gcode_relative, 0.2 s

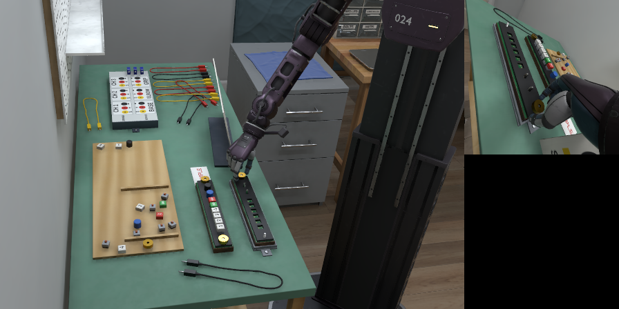R 149 -361 42, 0 0 -100, 99 -12 0, 20, tips 13 17 104, 13 62 106, 5 37 62, -8 34 55, -18 33 50. Base. Camera 1223 226 896, -73 -42 -54, -54 84 7

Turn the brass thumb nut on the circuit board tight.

G91 G1 X-0.4 Y-0.2 Z-0.5 A0.1 B0.0 C-1.4 S12.8
M100 (thumb) -0.2 5.4 -0.1
M100 (index) 0.1 -6.6 0.6
